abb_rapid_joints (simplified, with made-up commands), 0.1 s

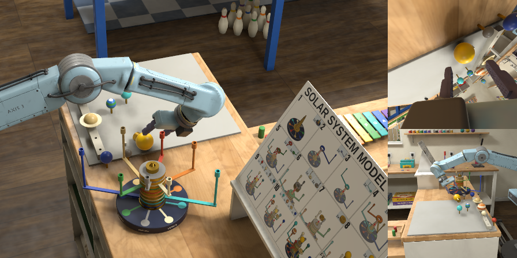R joints 0 68 -15 47 -7 121 32, 676 23 72, -43 42 -80, -90 -14 41, 58. Torso joints 494. Base. Camera 239 -1226 1236, 29 70 -66, 94 -35 4
MoveAbsJ [-0.4,68.2,-14.7,47.1,-7.2,120.9,31.7], v10, fine, tool0;
g_MoveTo 57.7;
Set_torso [494.2];
Set_base [0.0,0.0,0.0];

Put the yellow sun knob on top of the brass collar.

g_MoveTo 60.0;
